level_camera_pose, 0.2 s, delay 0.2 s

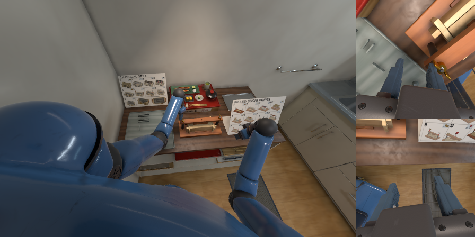R 375 612 327, 12 93 34, 94 -21 25, 64. L 4 735 554, 0 100 -1, 67 -1 -75, 42. Base. Head 24 54. Camera 1716, 0 81 59, 100 0 0
R594653332512593534594479525064 L501684389500600499567499425042 B500500500 E500500

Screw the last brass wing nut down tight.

L509684391500600499577500436042
